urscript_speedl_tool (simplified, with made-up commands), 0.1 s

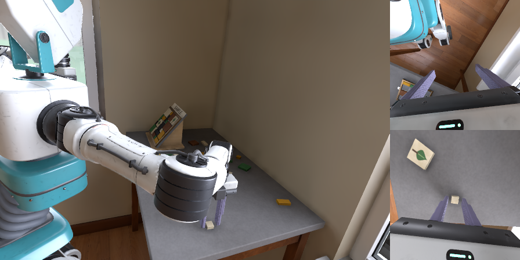R 100 525 552, 0 100 0, 96 0 29, 42. L -537 276 897, 0 100 0, -84 0 54, 128. Base. Camera 548, 3 35 94, 100 -9 0

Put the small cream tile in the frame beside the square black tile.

right: speedl(in_tool([0.001, 0.001, 0.004, 0.00, 0.00, 0.00]), a=5)
right: rq_move(227)
left: speedl(in_tool([0.000, 0.000, 0.000, 0.00, 0.00, 0.00]), a=5)
left: rq_move(0)
set_base([0.000, 0.000, 0.00])
